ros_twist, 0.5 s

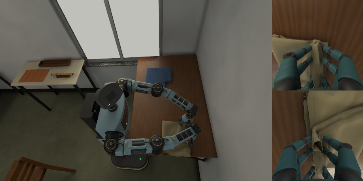R 575 -58 47, -15 5 -99, -99 -3 15, 27, tips 18 -22 131, 19 22 131, -19 21 131, -19 -21 132. L 568 69 46, -19 -6 -98, 98 3 -19, 28, tips 18 22 131, 19 -22 131, -19 -21 131, -19 21 131. Base. Camera 372 -481 1326, -16 57 -81, 99 8 -13

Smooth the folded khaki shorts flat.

right_twist: {linear: {x: 0.015, y: -0.001, z: 0.000}, angular: {x: 0.01, y: -0.09, z: 0.00}}
right_gripper: {position: 0.047}
right_thumb: {thumb_x: 0.000, thumb_y: -0.015, thumb_z: 0.000}
right_index: {index_x: 0.000, index_y: 0.016, index_z: 0.000}
right_middle: {middle_x: 0.000, middle_y: 0.016, middle_z: 0.000}
right_ring: {ring_x: 0.000, ring_y: -0.016, ring_z: 0.000}
left_twist: {linear: {x: 0.016, y: 0.000, z: 0.000}, angular: {x: 0.01, y: -0.09, z: 0.00}}
left_gripper: {position: 0.047}
left_thumb: {thumb_x: 0.000, thumb_y: 0.015, thumb_z: 0.000}
left_index: {index_x: 0.000, index_y: -0.016, index_z: 0.000}
left_middle: {middle_x: 0.000, middle_y: -0.016, middle_z: 0.000}
left_ring: {ring_x: 0.000, ring_y: 0.016, ring_z: 0.000}
cmd_vel: {linear: {x: 0.000, y: 0.000}, angular: {z: 0.000}}
